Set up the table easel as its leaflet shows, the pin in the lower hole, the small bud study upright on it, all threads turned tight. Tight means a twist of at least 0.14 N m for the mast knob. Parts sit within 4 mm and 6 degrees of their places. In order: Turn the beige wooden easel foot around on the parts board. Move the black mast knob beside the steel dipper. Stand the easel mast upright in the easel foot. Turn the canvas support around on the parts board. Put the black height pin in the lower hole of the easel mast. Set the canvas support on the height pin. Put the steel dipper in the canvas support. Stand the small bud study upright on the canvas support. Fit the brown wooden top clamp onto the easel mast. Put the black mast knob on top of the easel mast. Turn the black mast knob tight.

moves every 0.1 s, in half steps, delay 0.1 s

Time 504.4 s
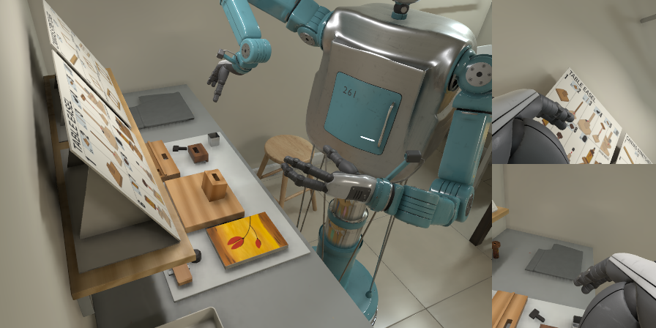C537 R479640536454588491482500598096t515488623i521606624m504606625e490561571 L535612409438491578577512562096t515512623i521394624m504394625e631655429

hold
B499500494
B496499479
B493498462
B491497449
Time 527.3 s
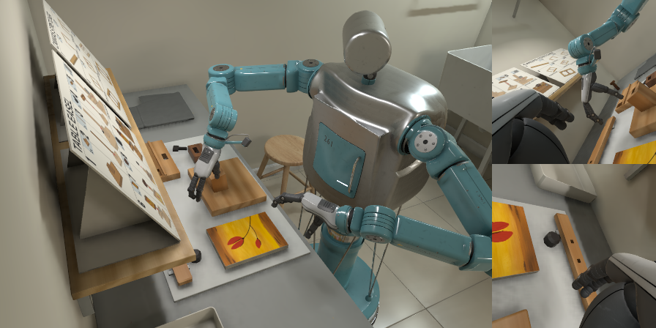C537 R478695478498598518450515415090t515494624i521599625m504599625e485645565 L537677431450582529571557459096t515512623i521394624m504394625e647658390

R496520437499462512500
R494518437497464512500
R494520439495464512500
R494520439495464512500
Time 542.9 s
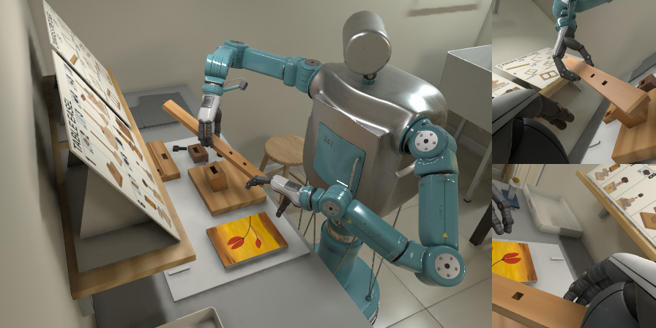C537 R482665505510599495463499407034t516521624i523570625m506570625e496634600 L521686459450582529571557459096t515512623i521394624m504394625e621682400

R512450523505464514500
R506452517505464516500t501526493
R503456510502466518500
R497460506500468522500
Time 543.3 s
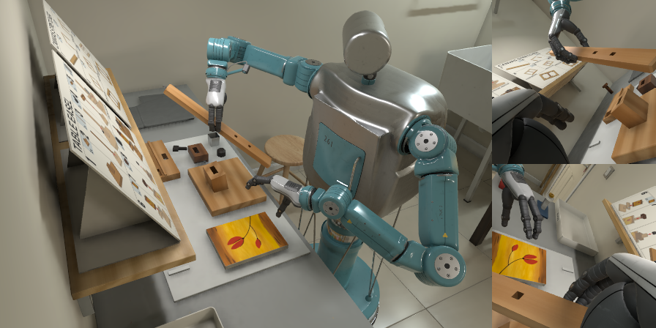C537 R484655510500600500489500401034t516521624i523570626m506570625e497631601 L521686459450582529571557459096t515512623i521394624m504394625e621682400

R494464501500470526500t501525493i499488497m500488496e498484496
R492468497499472528500
R491470493497474528500t501524494
R487474493495478530500
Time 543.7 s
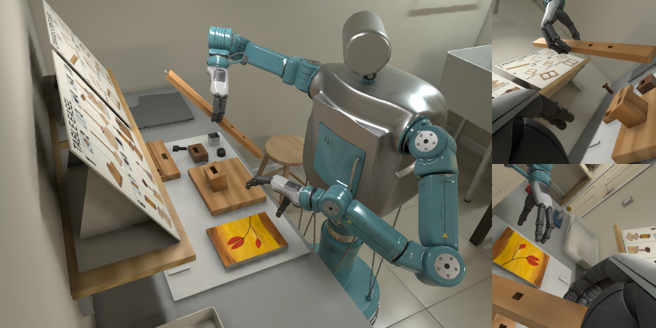C537 R483647511481598497511499401034t516521624i523570625m506570625e496628600 L521686459450582529571557459096t515512623i521394624m504394625e621682400

R487478493493480531500
R487482491491482531500
R485484489491482533500t501523494i499489497m500489496
R485486489489484533500
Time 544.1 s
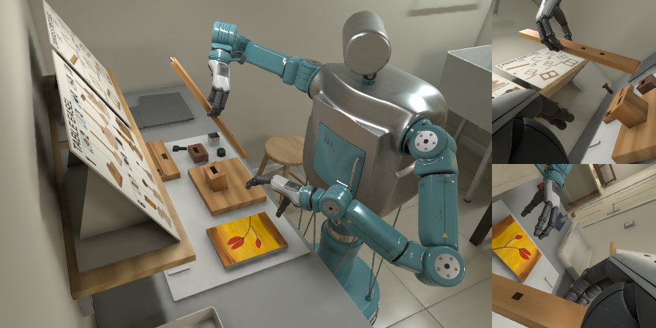C537 R479642509461591488527499404034t516521624i524570625m506570625e496628601 L521686459450582529571557459096t515512623i521394624m504394625e621682400

R485486489489484533500t500524494
R487488489489484533500t501525493i499488497m499488496
R487492491489486531500
R491512493494490522500
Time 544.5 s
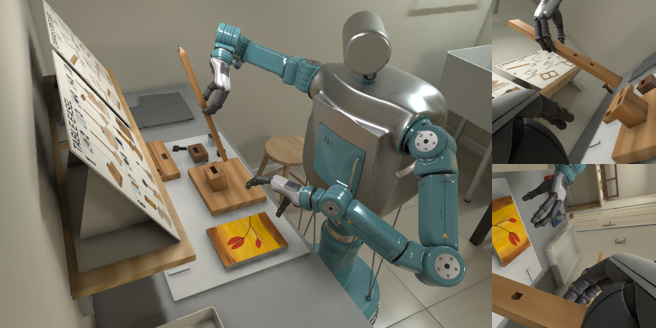C537 R475639505442578475539499408034t515521624i524570625m507570625e498630603 L521686459450582529571557459096t515512623i521394624m504394625e621682400

R496528498497494510500
R498524500
R500508500
hold
